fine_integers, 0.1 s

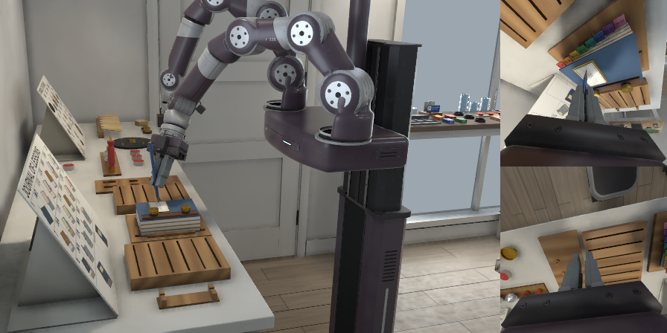R 373 -323 991, 0 0 -100, 2 100 0, 12. L 458 -58 980, 37 38 -85, -72 69 0, 7. Base. Camera 645 1284 1426, -30 -91 -28, -95 30 3
37321,-32327,99132,302,31375,33,1165,45816,-5837,98007,-10225,24063,2952,696,0,0,0

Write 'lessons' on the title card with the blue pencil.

37385,-32319,99131,303,31375,33,1165,45923,-5654,97912,-10241,24032,2978,0,-1,2,1
